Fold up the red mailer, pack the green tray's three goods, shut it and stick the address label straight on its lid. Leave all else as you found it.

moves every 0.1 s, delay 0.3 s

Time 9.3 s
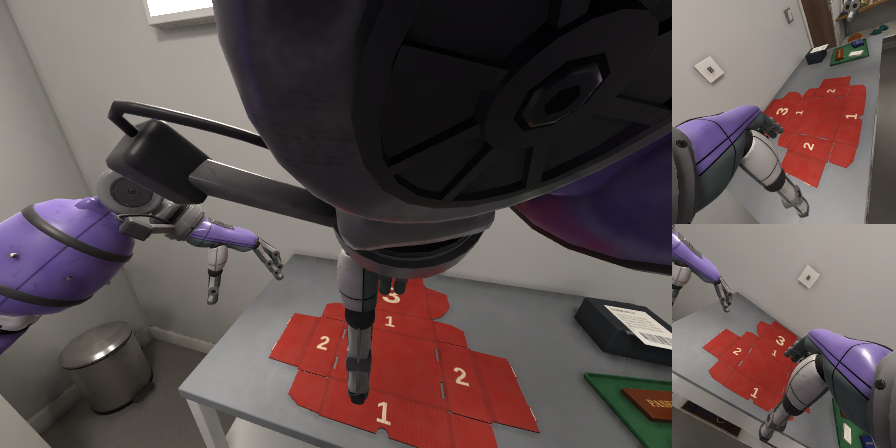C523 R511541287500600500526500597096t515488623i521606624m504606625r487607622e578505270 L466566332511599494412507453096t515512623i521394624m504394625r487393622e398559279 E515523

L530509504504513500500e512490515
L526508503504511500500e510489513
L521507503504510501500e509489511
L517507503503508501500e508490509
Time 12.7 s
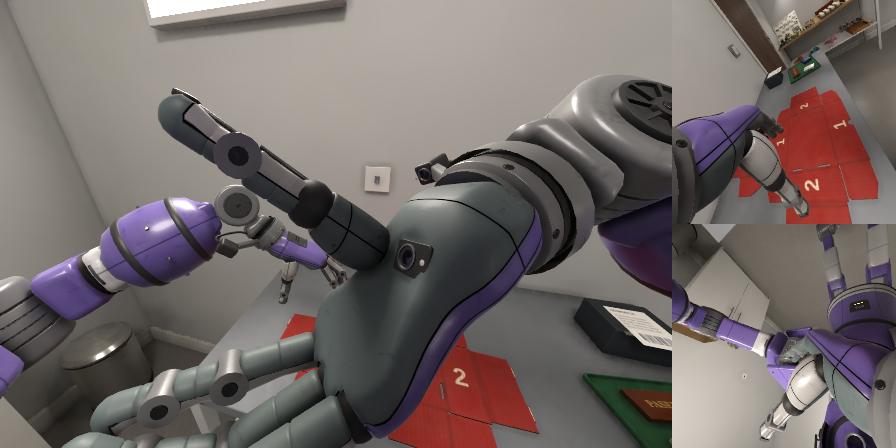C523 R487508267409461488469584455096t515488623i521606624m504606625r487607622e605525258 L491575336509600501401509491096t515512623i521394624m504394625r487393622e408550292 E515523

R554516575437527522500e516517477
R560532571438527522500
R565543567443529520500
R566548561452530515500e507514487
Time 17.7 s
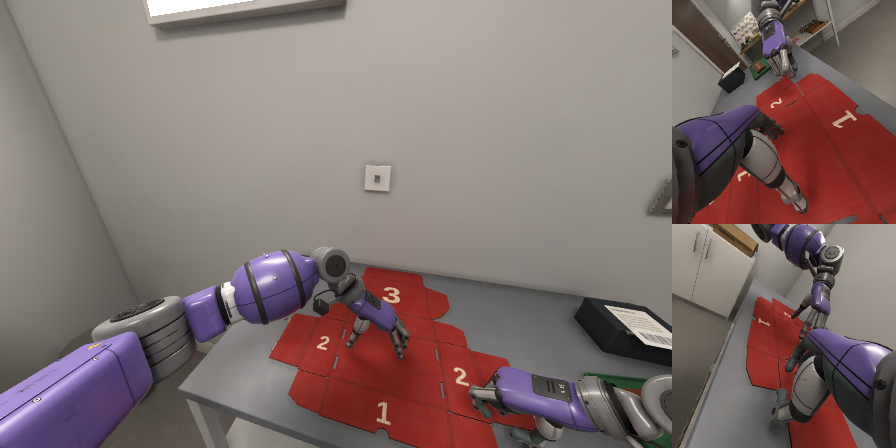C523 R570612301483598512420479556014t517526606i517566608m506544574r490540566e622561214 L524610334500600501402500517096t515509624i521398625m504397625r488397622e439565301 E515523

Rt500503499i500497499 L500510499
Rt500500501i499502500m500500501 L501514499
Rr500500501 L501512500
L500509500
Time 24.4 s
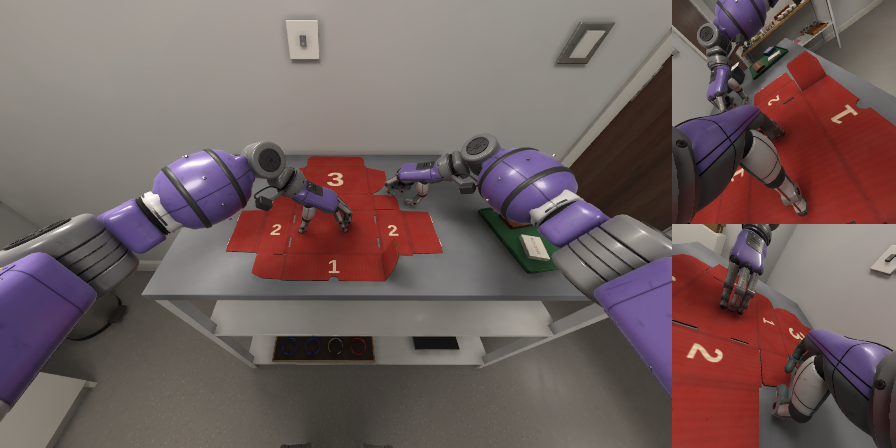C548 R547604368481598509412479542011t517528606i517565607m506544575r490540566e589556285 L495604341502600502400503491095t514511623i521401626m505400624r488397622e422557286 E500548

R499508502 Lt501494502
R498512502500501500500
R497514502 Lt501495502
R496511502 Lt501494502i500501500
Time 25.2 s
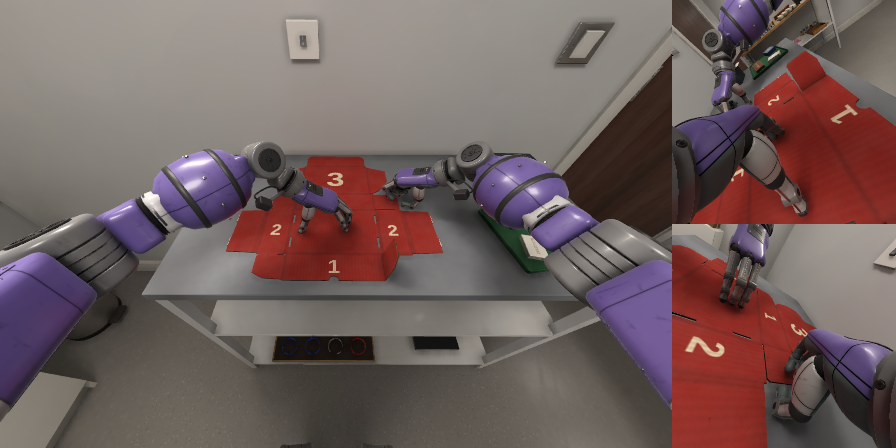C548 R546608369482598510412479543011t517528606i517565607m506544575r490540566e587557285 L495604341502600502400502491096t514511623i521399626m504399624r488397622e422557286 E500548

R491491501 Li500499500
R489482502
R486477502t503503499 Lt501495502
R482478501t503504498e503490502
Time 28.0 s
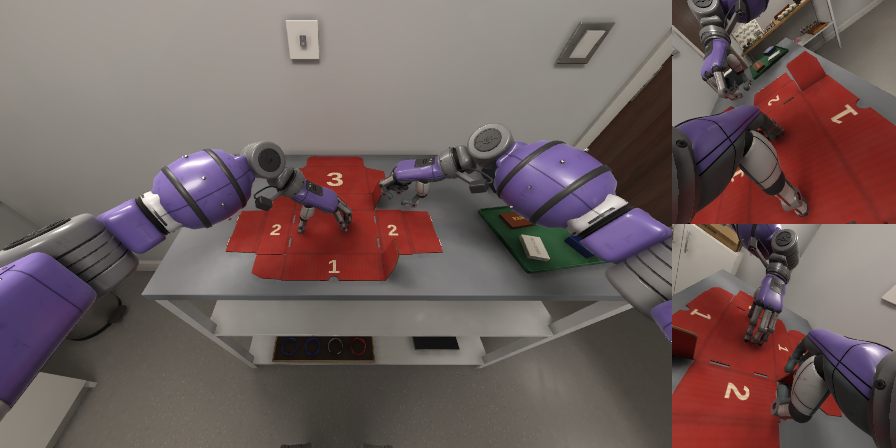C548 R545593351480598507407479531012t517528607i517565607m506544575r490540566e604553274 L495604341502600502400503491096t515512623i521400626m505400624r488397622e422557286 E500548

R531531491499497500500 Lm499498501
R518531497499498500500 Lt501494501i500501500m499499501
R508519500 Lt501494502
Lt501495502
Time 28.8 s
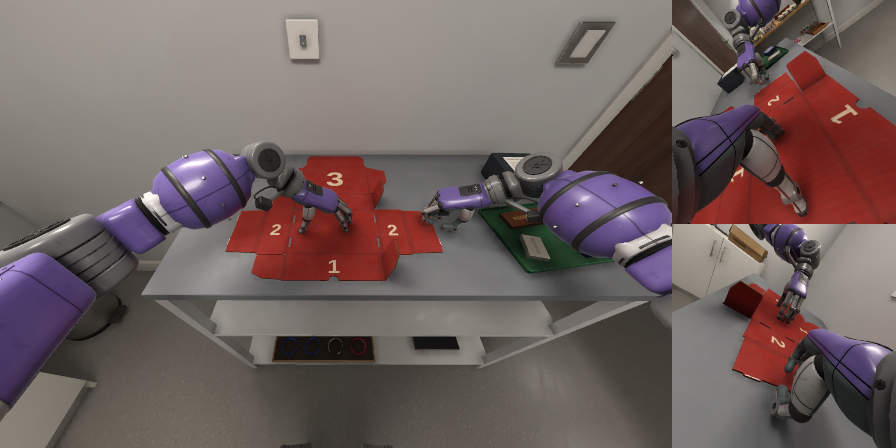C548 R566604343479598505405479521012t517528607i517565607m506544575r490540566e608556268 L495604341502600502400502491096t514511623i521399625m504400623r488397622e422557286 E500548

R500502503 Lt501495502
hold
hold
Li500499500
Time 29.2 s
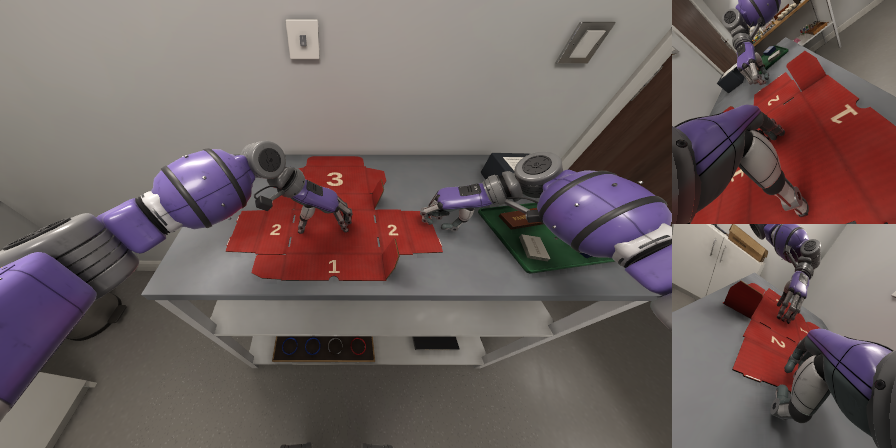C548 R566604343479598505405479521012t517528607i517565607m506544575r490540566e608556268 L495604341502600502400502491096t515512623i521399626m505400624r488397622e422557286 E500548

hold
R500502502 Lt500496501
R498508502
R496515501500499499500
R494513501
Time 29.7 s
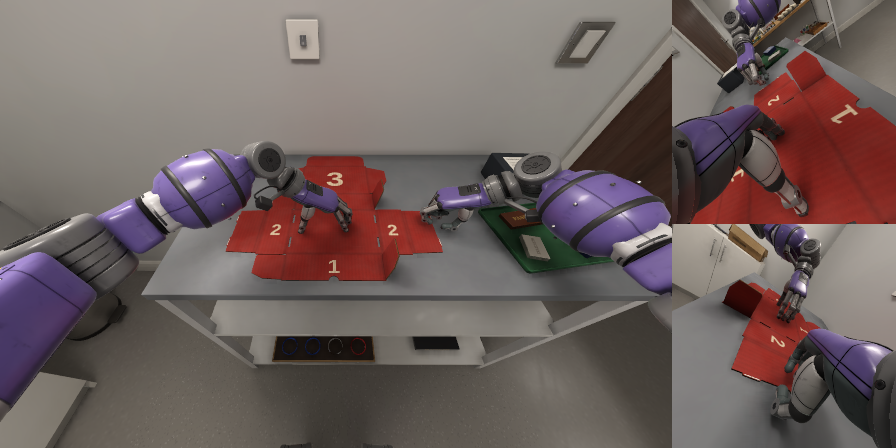C548 R566605344479598505405479521012t517528607i517565607m506544575r490540566e608556268 L495604341502600502400502491096t515511623i521399626m505400624r488397622e422557286 E500548

R492506501e499499501
R489505501
R489504501
R490496501
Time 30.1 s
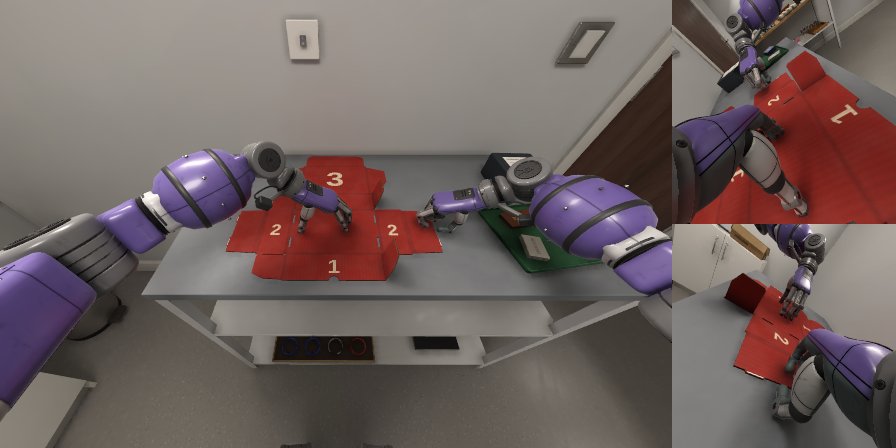C548 R563608344481598505404480520012t517528606i517565607m506544575r490540566e607557269 L495604341502600502400502491096t514512623i521399626m505400624r488397622e422557286 E500548

R489486501t501502500
R486479501t502504498
R482477501t502507496
R476480501
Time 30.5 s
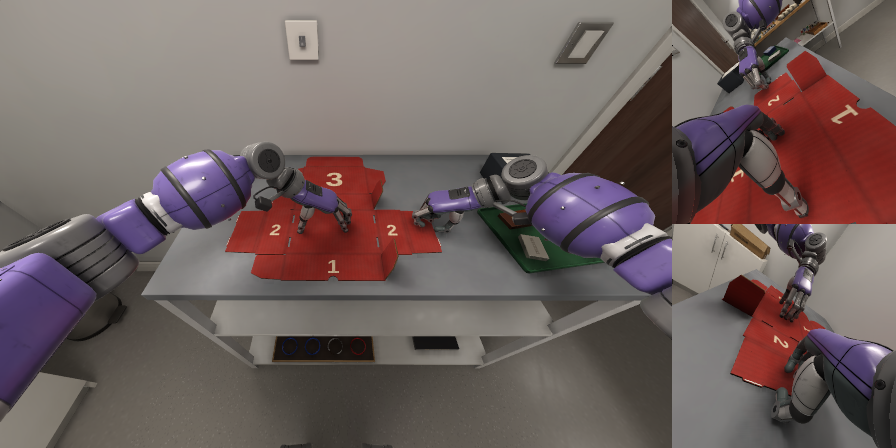C548 R561606343481598505404481520016t516524609i517565607m506544575r490540566e607556269 L495604341502600502400503491096t514512623i521399626m505400624r488397622e421557286 E500548

R472485502t503509495
R470490502t502510496
R469498501
R469504501t501506500
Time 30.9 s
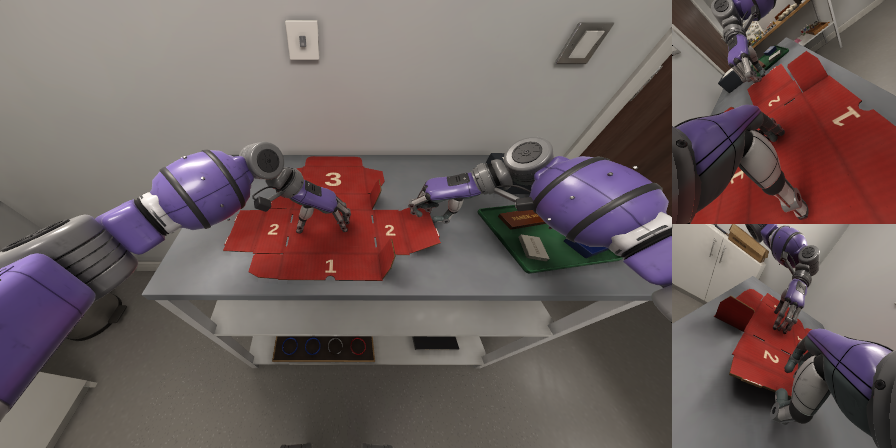C548 R555595344481598505404480520014t517525606i517565607m506544575r490540566e607554270 L495605341503600502400503491096t513513622i521399626m504403624r488397622e421557286 E500548

R474508501t501502503e494502506
R487500501t501497504
R502488502t500495505
R511478502t500495503
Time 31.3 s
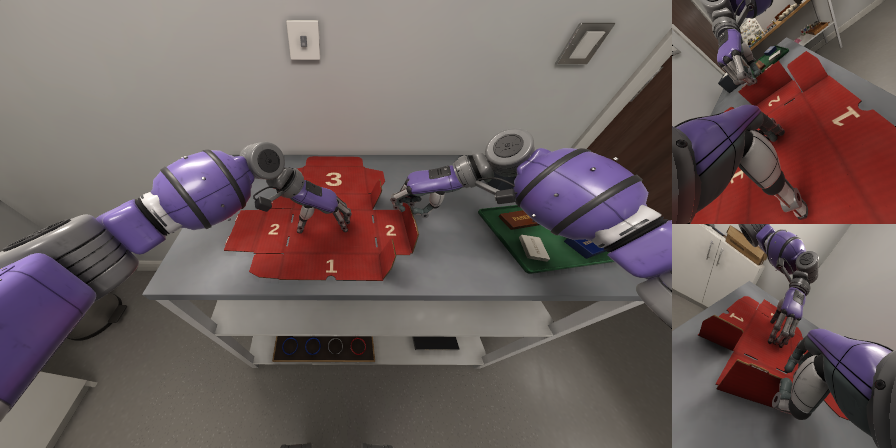C548 R543594343481598505404480520004t518536601i517565607m506544575r490540566e605554273 L495604341503600502400503491096t513513622i521399626m504403623r488397622e422557286 E500548

R513476501
R509485501t499497501
hold
R501501502t499499500
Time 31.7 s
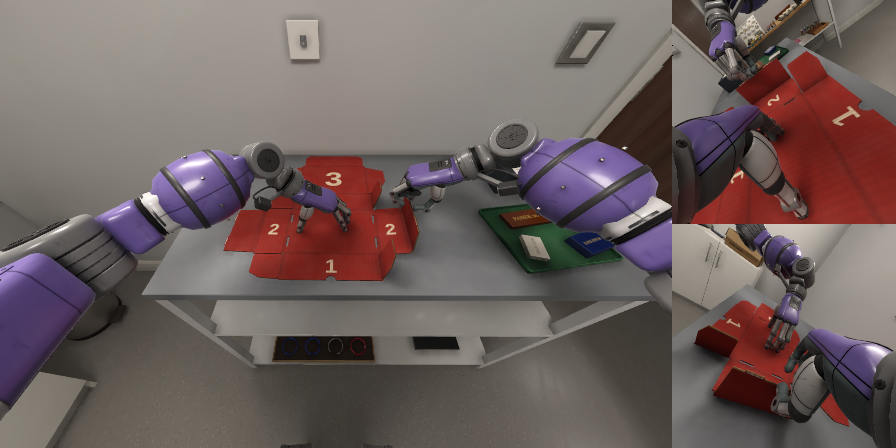C548 R546586343480598505404480520010t518530606i517565607m506544575r490540566e607551272 L495604341503600502400503491096t514513622i521399626m504403624r488397622e422557286 E500548

hold
L500515498
L498504498
L494492498498501503500t501490503i500503500m500500502r500509500
L487483495499500501500t502480504i500510502m500505501
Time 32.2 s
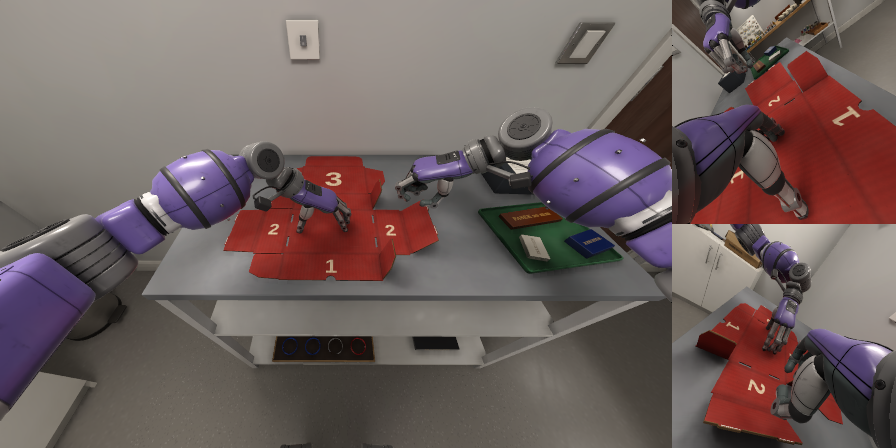C548 R547585343480598505404480520011t517528607i517565607m506544575r490540566e607550272 L495604341503600502400503491096t514513622i521399626m504403624r488397622e422557286 E500548

L478477491500497499500t502467502i500517502m500511500
L467481485500495497500t502458498i499522502m500513500
L467487484501495496500t500510498i500496498m500502500r500504500
L482495490500497497500t499519498i500494497m500503500r500509500
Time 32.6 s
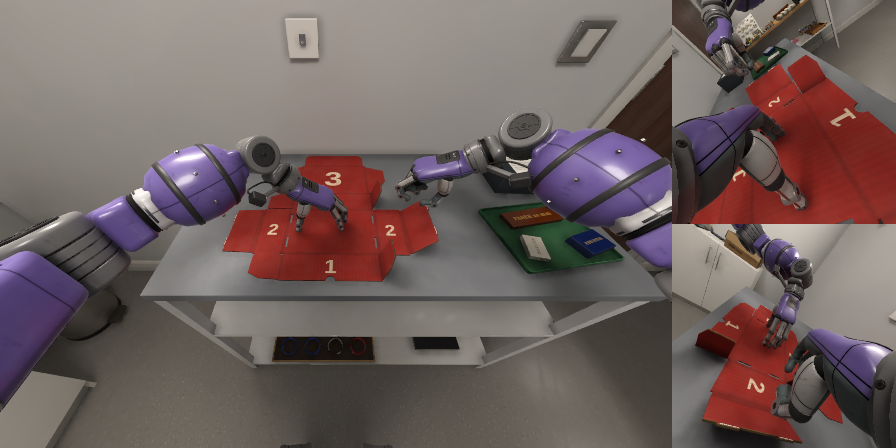C548 R547585343480598504404480520011t517528606i517565607m506544575r490540566e607550272 L491599339502600501400502490079t515498626i521405627m504404625r488405622e416554283 E500548

Lt499517499i501495498m500507500r500512500
Lt500500498i500507499m500512500r500512500
Lt500493499i500511500m500512500r500512500
Lt500491500i500511500m500512500r500512500
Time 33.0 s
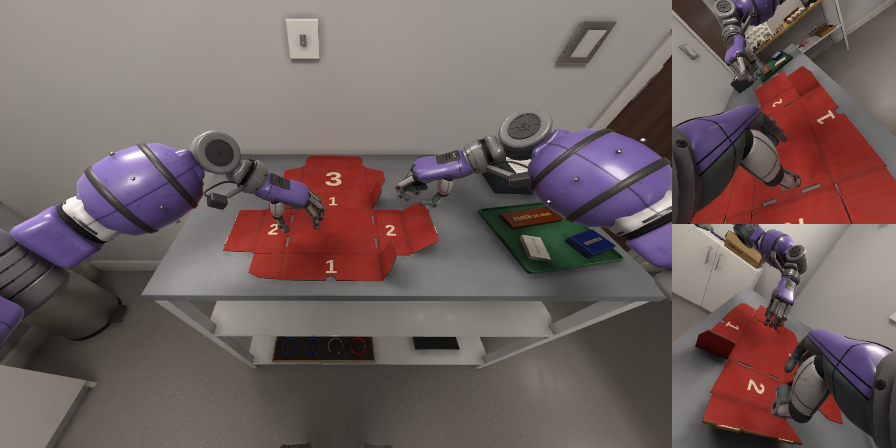C548 R547585343480598505404480520011t517528606i517565607m506544575r490540566e607550272 L481595334506600502401506485065t515490626i521410626m504411625r488410622e407554277 E500548

L500500500t500489500i500512500m500512500r500512500
R500500500 L498500499t500489500i500512500m500505500r500505500
R500499499 L494499497500499500500t500490500i500508500m500505500r500505500
L485496492500497498500t500491500i500506500
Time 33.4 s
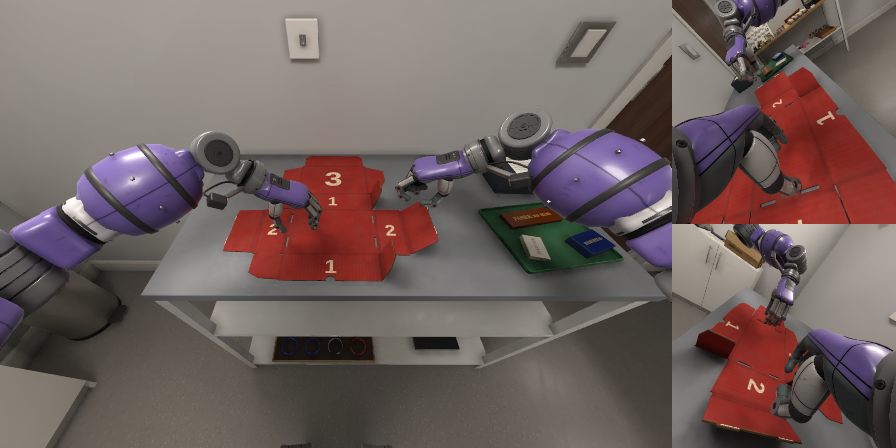C548 R547585343480598504404480520011t517528606i517565607m506544575r490540566e607550272 L481595334506600502401506485049t515488624i521421626m504425625r488425622e407554277 E500548

R500499499 L472492485501495496500t500496500
L461489480501494495500t500494499i500505499m500503499
L457487477501493494500t500498500i500501500m500501500
L461492479501492494500
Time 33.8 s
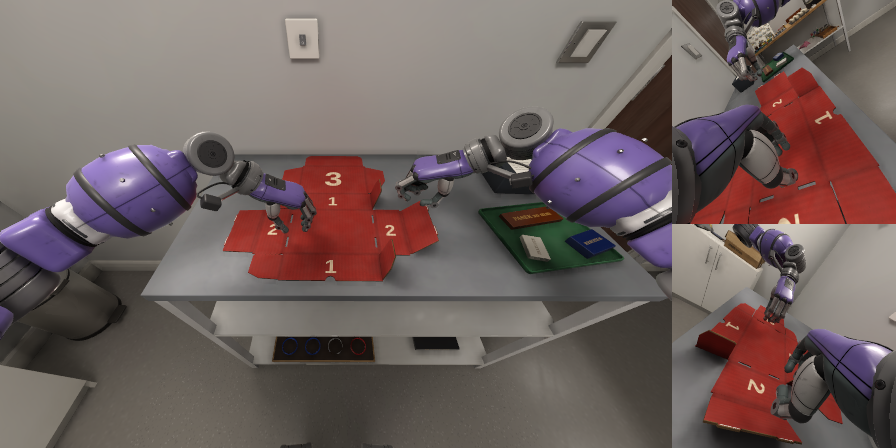C548 R547585343480598504404480520011t517528606i517565607m506544575r490540566e607550272 L477593332508600502402508482025t515474625i521433626m504434626r488434622e400553271 E500548

L465503481501492493500m500499500
L475509487501494495500
L487507494
L497503498500499499500
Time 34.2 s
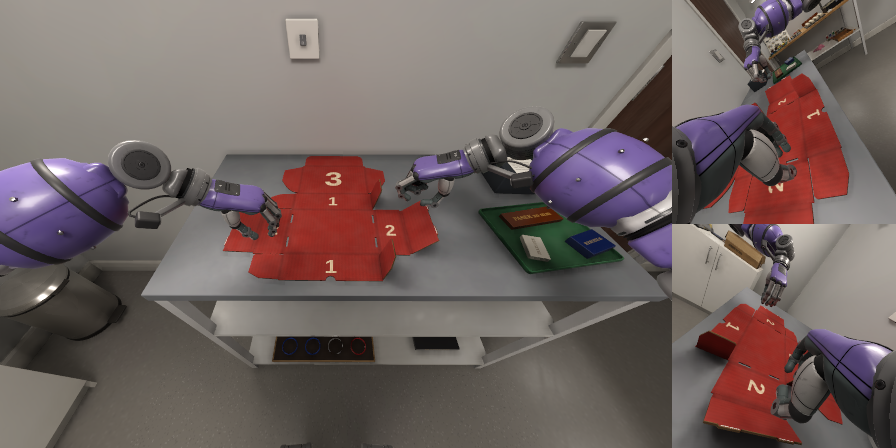C548 R547584343480598504404480520011t517528606i517565607m506544575r490540566e607550272 L461589324515599505405516472021t515471625i521435626m504435625r488434622e389549257 E500548

hold
L500500500
hold
hold
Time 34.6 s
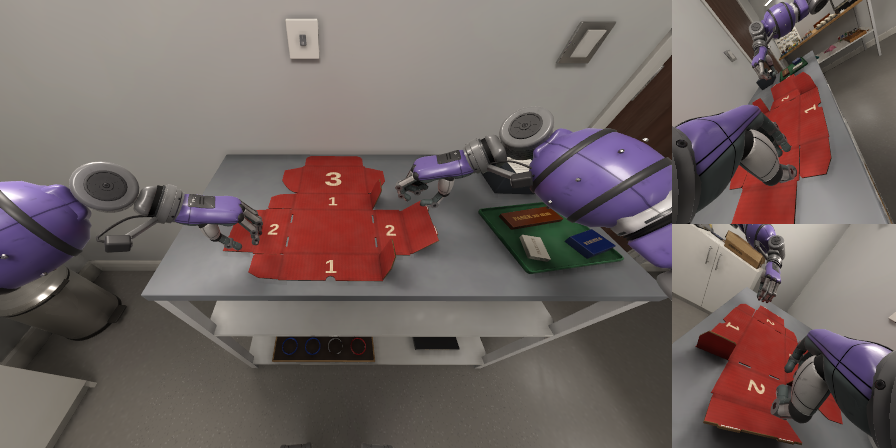C548 R547584343480598504404480520011t517528606i517565607m506544575r490540566e607550272 L455592320519598507408521467022t515472625i521435626m504435625r488434622e385547248 E500548

R500500498
hold
R500499499
hold
R500500500
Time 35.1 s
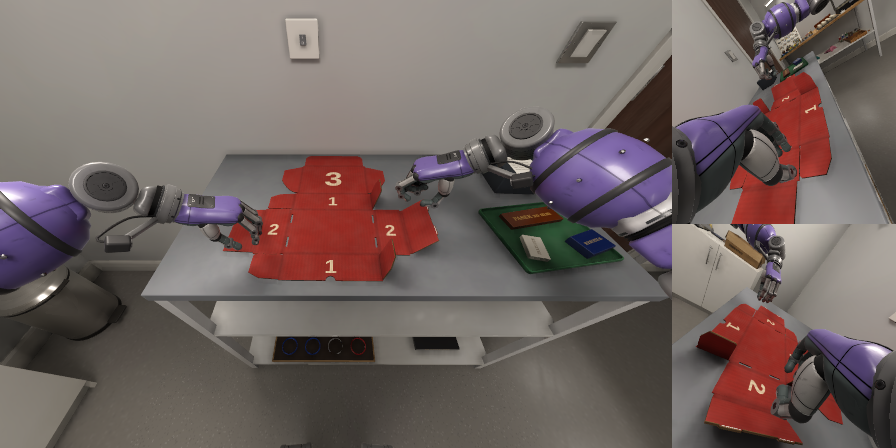C548 R547584342480598504404480520011t517528606i517565607m506544575r490540566e608550271 L455591320520598507408521467022t515472625i521435626m504435625r488434622e385547248 E500548

hold
Lt500503500i500496501m500502499
Lt499514502i498484503m500513489r500507497
Lt499528501i496470501m501519473r502523479
Lt500534499i495467497m502517460r502525461
Lt501528496i496476495m502508464r504516454
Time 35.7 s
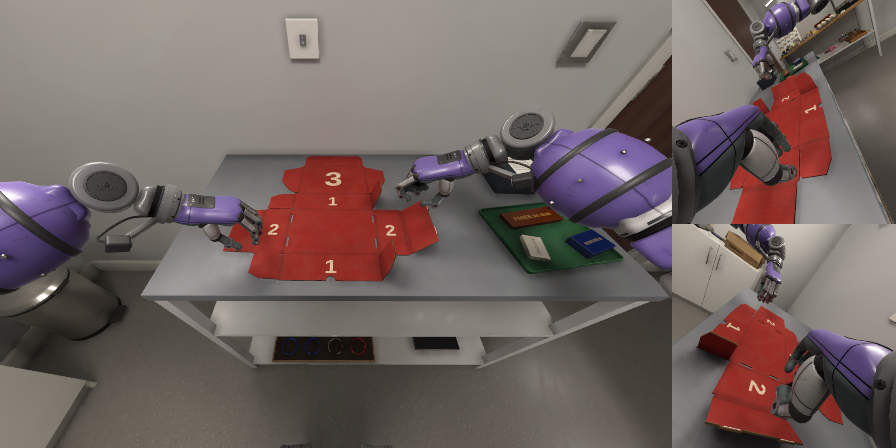C548 R547584342480598504404480520011t517528606i517565607m506544575r490540566e608550271 L455592320520598507408521467024t515473625i521432626m504436624r488434622e385547248 E500548

Lm501503481r501502469
Lm500502493r500500487
Lm500500496r500500494
hold
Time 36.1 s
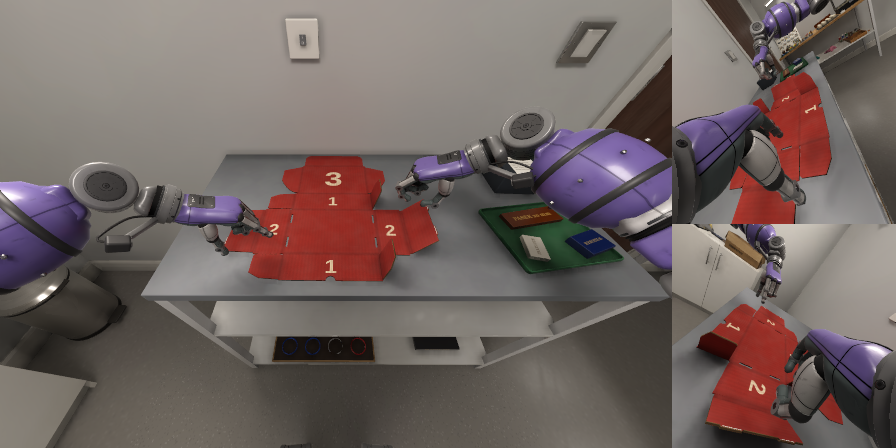C548 R547584342480598504404480520011t517528606i517565607m506544575r490540566e608550271 L455592320520598507408521467067t515509624i516396624m506456581r491461577e385547248 E500548

Ri500501502
Rt501496507i499507510m500501506r500499502 Lm500500499
Rt501483516i499520517m499510530r500497518
Rt500470517i501533514m498538547r498519546
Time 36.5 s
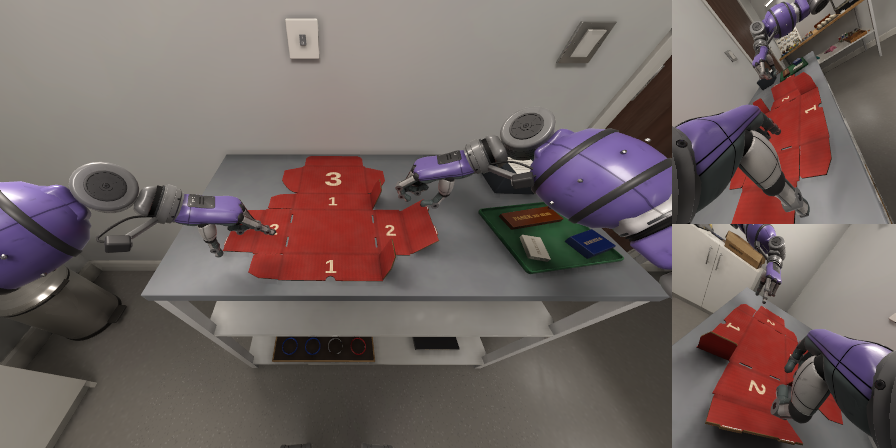C548 R547584342480598504404480520011t517528606i517565607m506544575r490540566e608550271 L455592320520598507408521467072t515513623i515394624m506456575r490460567e385547248 E500548

Rt498467509i503528506m498559541r497552552
Ri502516500m499552520r498566534
Rt498490499i503508499r499549509
Rt498495499m500510499r500519499
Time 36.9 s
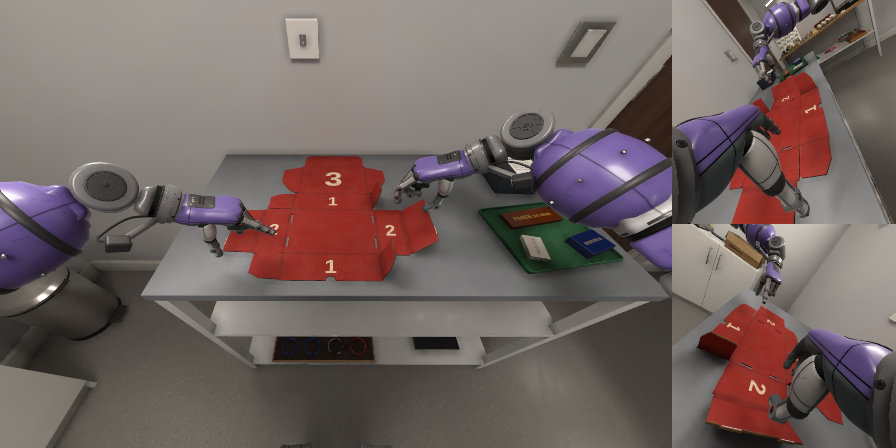C548 R547584342480598504404480520058t518505624i517594626m505564616r489545601e608550271 L455592320520598507408521467072t515513623i515394624m506456575r490460567e385547248 E500548

Rr500507498
hold
Rt500499500
hold
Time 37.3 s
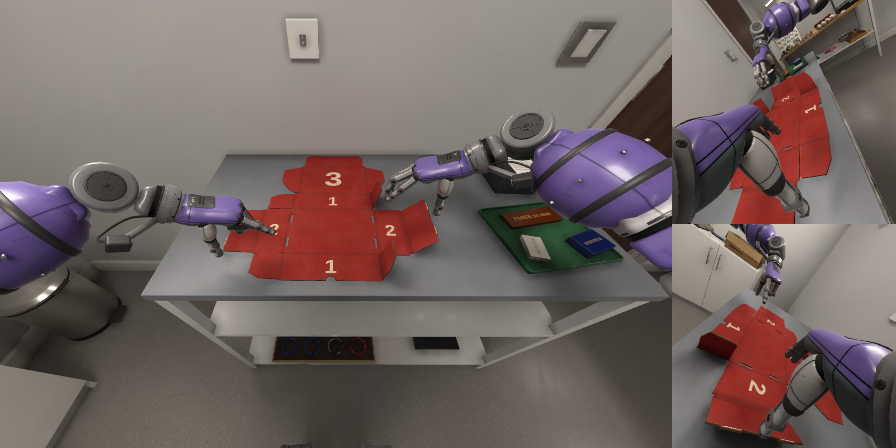C548 R547584342480598504404480520096t515489623i520605624m504605625r487603622e608550271 L455592320520598507408521467072t515513623i515394624m506456575r490460567e385547248 E500548

hold
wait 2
R496499500t500503501i500499500m500499500r500498500 L500504500t500497501i500501500
R477497499499498497500t500504501r500497500 L500521500t500488502i500506502
R456494499499496494500t500510503i500496502m500497501 L500536500t500484501i500511502e504510501
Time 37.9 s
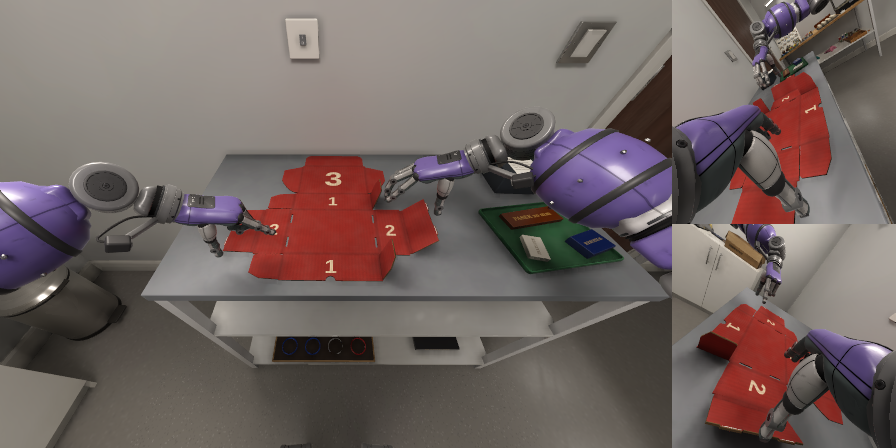C548 R547584342480598504404480520096t515488623i521604625m504606625r487606621e608550271 L455592320520598507408521467072t515513623i515394624m506456575r490460567e385547248 E500548

R445492499499495492500t500502501i500502500 L499528500t500485497i500515500
R445492498499496492500t500499500m500497500 L499510500t500489491i500512496
R446493497499496492500 Lt500488483i500510490
R448497497499496493500e465491527 Lt500490486i500510484
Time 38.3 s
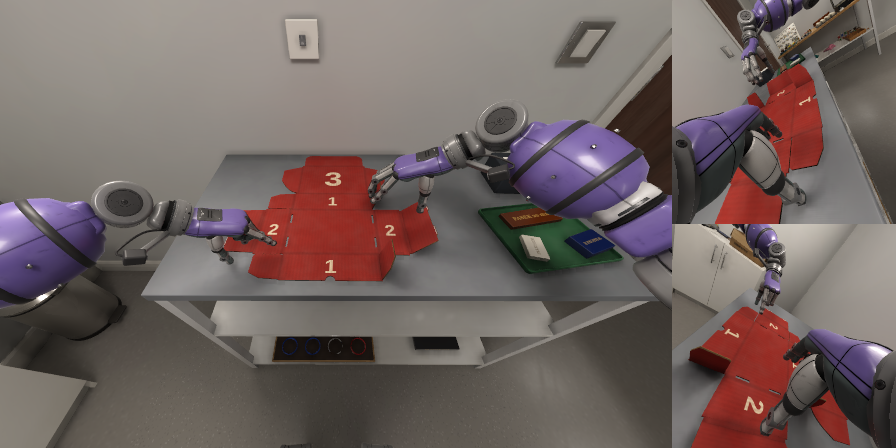C548 R532582342487599502402487516092t515495625i521600626m504604626r487603621e600549279 L455602320520598507408521467051t515497624i515406626m506456574r490460567e386550248 E500548

R459514499499497495500 Lt501489491i501511487
R474533499499498496500 Lt501489497i501510492
R487547499 Lt501489499i501510498
R497548500 Lt501492499i501506499
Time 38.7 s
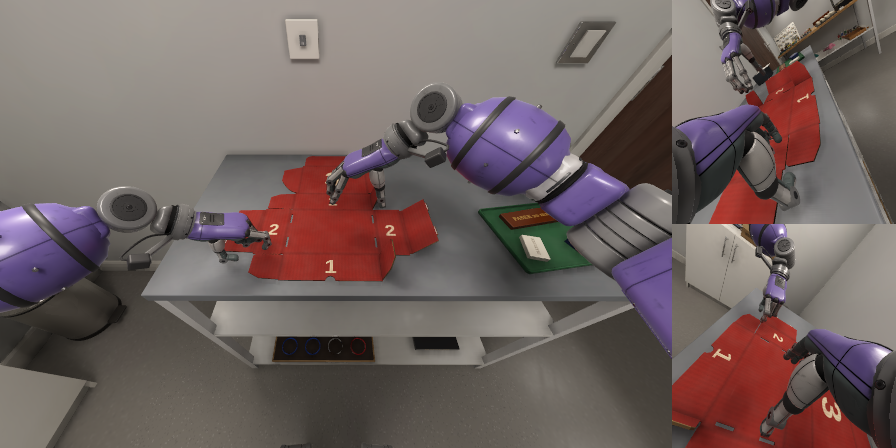C548 R511583341498600500401498511095t515492624i520601626m504602625r487603621e587547289 L455602320520598507408521467029t516483608i516422610m506456574r490460567e386550249 E500548

R500533500 Li501505500
Lt499503500i500502499r500500499
Lt500499498i502509496m500500498r500500498
Lt500501500i500503500m500501500r500499500
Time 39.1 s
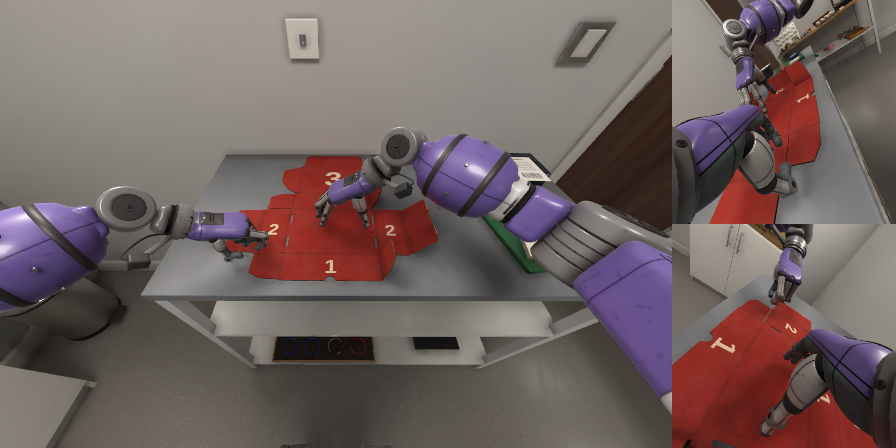C548 R507600340500600499400500510095t515491624i520601626m504602625r487603621e582555288 L455602320520598507408521467014t517472606i517431608m506456574r490460567e386550248 E500548

Lm500501500
Lt501492498i501506499m500500499r500499499
R500504500 Lt500499500i500501500m500499500r499500500
R500510500 Li500498501
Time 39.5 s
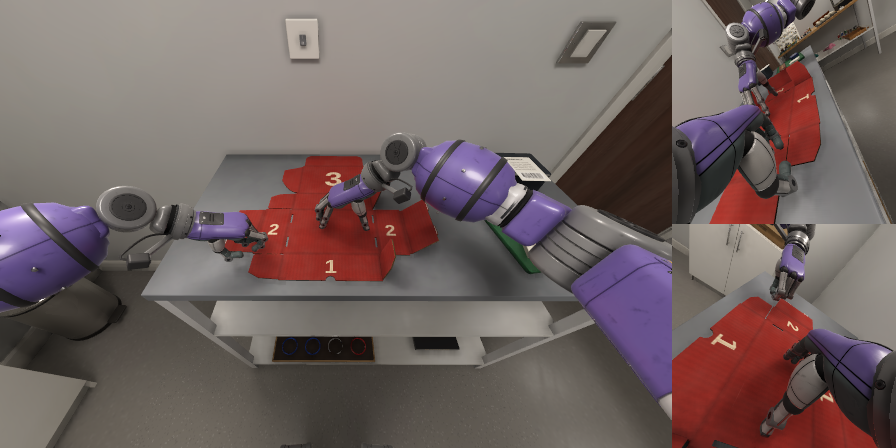C548 R507601340500600500400500510095t515491624i520601626m504602625r487603621e582555288 L455602320520598507408521467011t517473606i518436606m506457574r490460566e386550248 E500548

R500514500 Lr500501501
R500512500 Lt500501501m500500501
R501512499
R501515499
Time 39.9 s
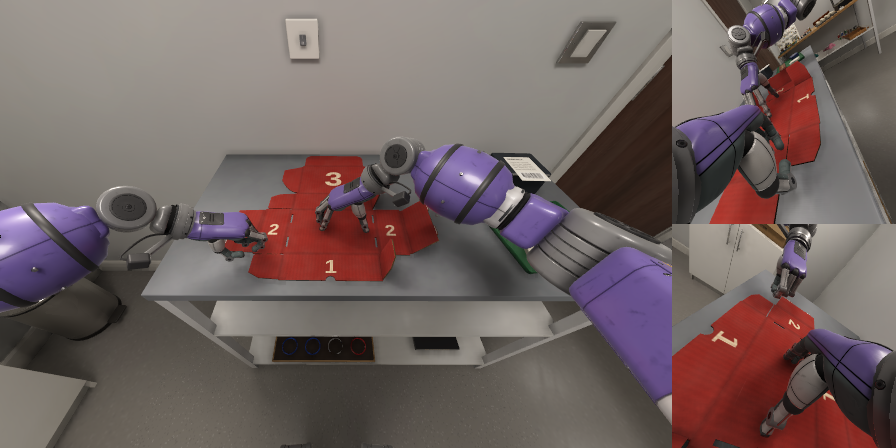C548 R507604341499600500400499510095t515491624i520601626m504602625r487603621e582556288 L455602320520598507408521467011t517472606i518435608m506456574r490460566e386550249 E500548

R501517499i501502499m499502501
hold
Rt500503501i501503499m499503502
Ri501504498m499504502
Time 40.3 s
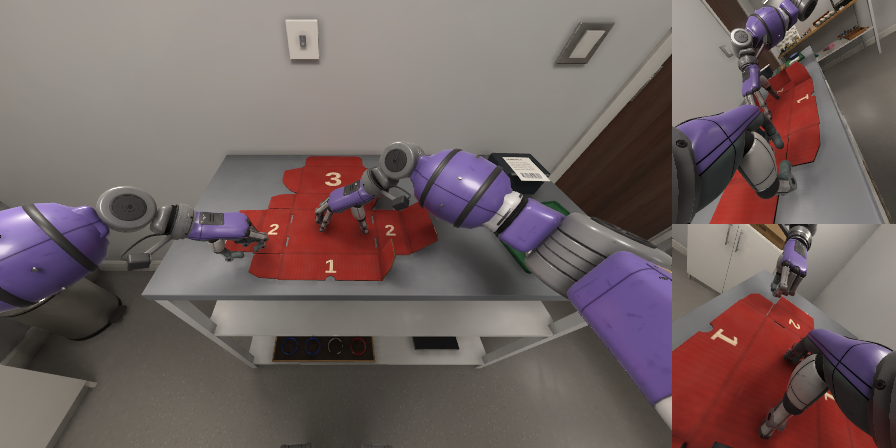C548 R507604341497600501401497510096t515489623i521600626m504600624r487603621e582557288 L455602320520598508408521467011t517471606i518435608m506456574r490460566e386551249 E500548

Ri501505498
Rt500504501m499505502 L501504502
R502517499i500505498 L501512502
Rt501505501i500506497m499506502 L502517502
R502518499m498506502 L502516502
L503511502
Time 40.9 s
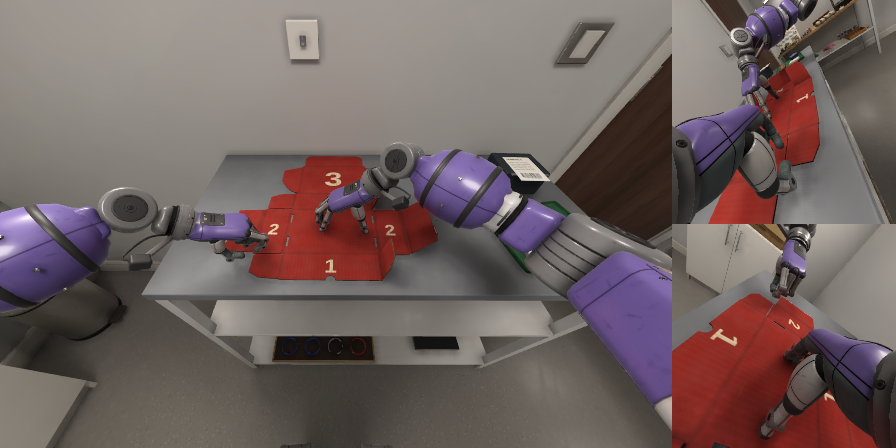C548 R507604341497600501401497510096t515489623i521600626m505600625r487603621e582557288 L455604320520598507408521467011t517471606i518435608m506456574r490460566e386552249 E500548

Rt500506502i500502499m498507502 L505505502
Ri500501500 L507504501
L508504501
Rt500506501m498508501 L507498501
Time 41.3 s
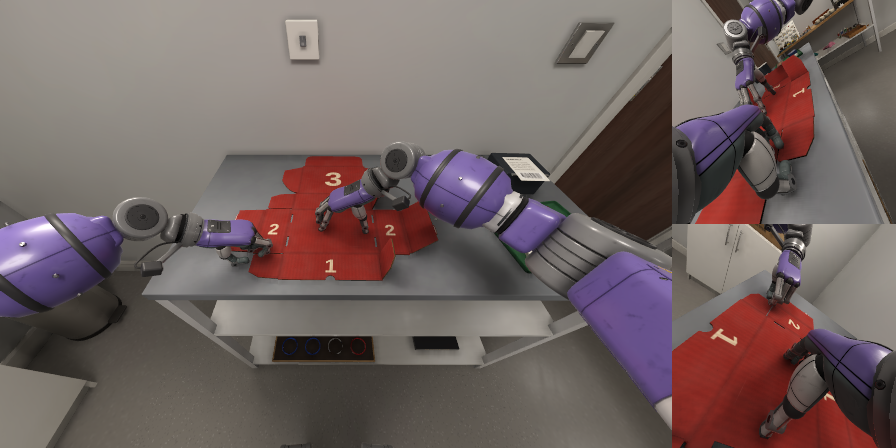C548 R507604342497600502401497510096t515490623i521601626m505601625r487603621e582557288 L456608321519598508408521467011t517471606i518435608m506456574r490460566e387554250 E500548

L508489501t501500500
Rt501506502m497509501 L510480501
Rt501507502 L513476501t502497498
Rm497509500 L518478501t503496497
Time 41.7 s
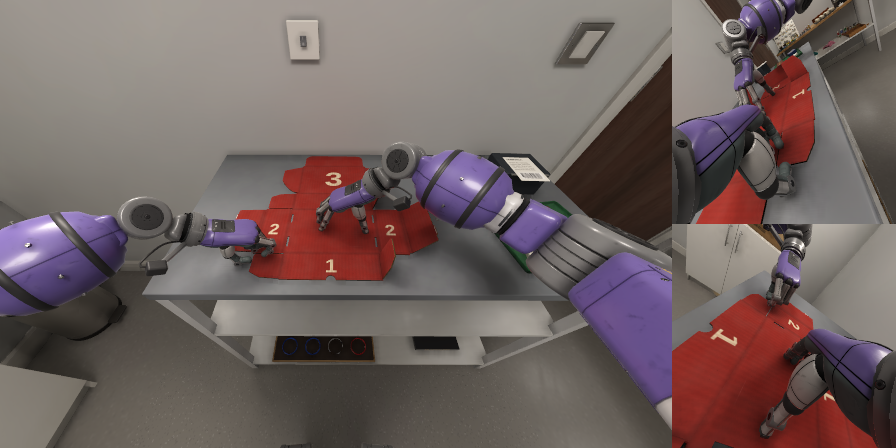C548 R507604341497600501401496510096t515490624i521602625m505600626r487603621e583557287 L458606321519598508408520467014t516474608i518435608m506456574r490460566e387553251 E500548

Rt501507502m497510500 L522482501t503495497
L525486501e505498512
Rt501507502m497510500 L526492501t503496499
L526496501t503497500
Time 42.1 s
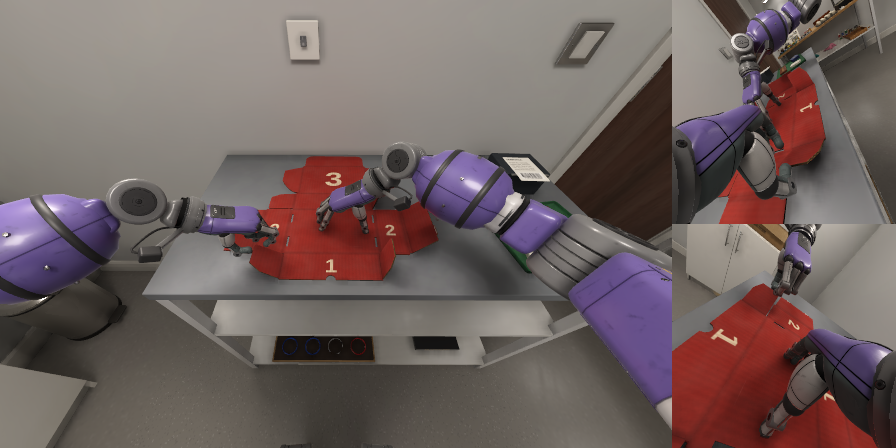C548 R507604342497600502401496510096t515491624i521602625m504601626r487603621e583558288 L462597321519598508408520467014t516474606i518435608m506456574r490460566e387551252 E500548

Rm497510500 L526499501
L526502501t501501502
L526506500t500502503
L523512500t500504504
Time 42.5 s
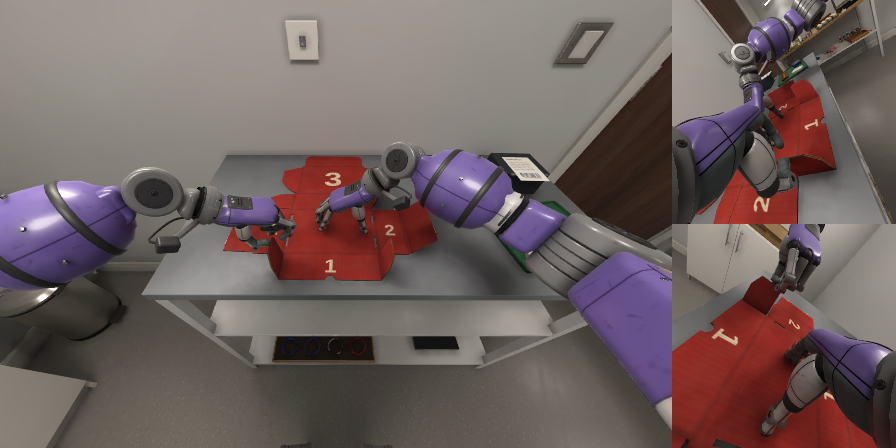C548 R507604341497600501401497510095t515492624i521602625m504602625r487603621e582557288 L474592321519598508408521467007t519468603i518435608m506456574r490460566e390552259 E500548

L519518501t500504504
Rt501505501m496510500 L516521502t499504503
L515523502
L509511506
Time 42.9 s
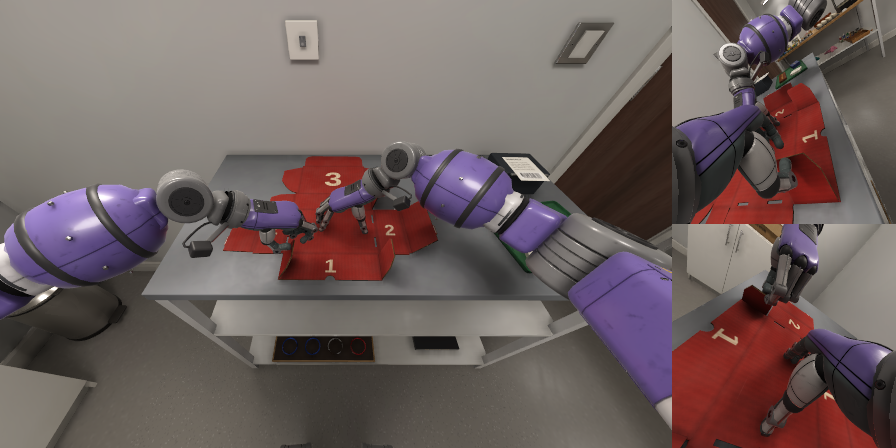C548 R507604341497600501401497510095t515492624i521602625m504602625r487603621e582557288 L483596320519598507408521467010t519471606i518435608m506456574r490460566e395557263 E500548

L498487511
Rm498504500 L488473518t499500500
Rm499502500 L482474526500499500500
Rm500499501 L478485534499498500500t500499499e501489509
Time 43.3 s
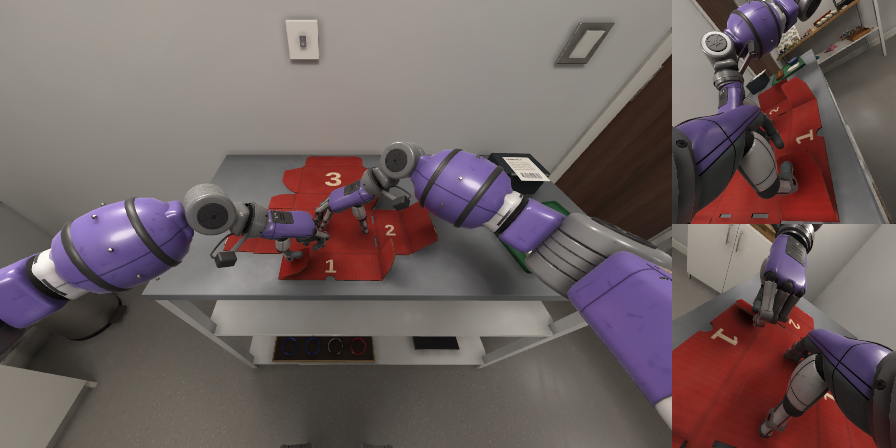C548 R507604341498600501400498510096t515490624i521602625m502608625r487603621e582557288 L487599322520598507408521467012t518473608i518435608m506456574r490460566e398559265 E500548

Rt501508502m501497501 L475496541499497500500e505493511
Rm501495502 L474502544500497500500t500499499
Rm501494502 L474504544500497500500
Rm502492502 L474505544500497500500
